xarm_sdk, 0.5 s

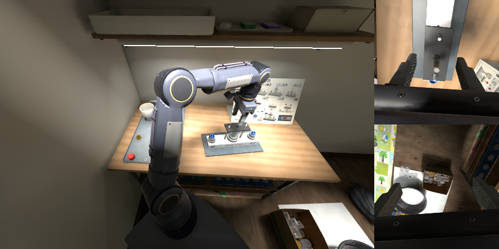R 326 -345 241, 0 0 -100, 47 88 0, 110. L 516 171 222, 0 0 -100, 65 76 0, 61. Base. Head 43 47. Camera 31 53 647, 50 46 -73, 68 -73 0
right.set_servo_cartesian([326.3, -345.0, 241.5, -179.8, -0.2, 151.8])
right.set_gripper_position(850)
left.set_servo_cartesian([515.9, 170.6, 221.5, 179.8, 0.1, 139.4])
left.set_gripper_position(469)
base.move(0.0, 0.0, 0.0)
head.move(42.9, 47.2)

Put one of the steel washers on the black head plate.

right.set_servo_cartesian([326.1, -344.7, 241.7, -179.8, -0.1, 151.8])
left.set_servo_cartesian([423.2, 233.2, 193.6, 179.6, 0.2, 156.9])
left.set_gripper_position(260)
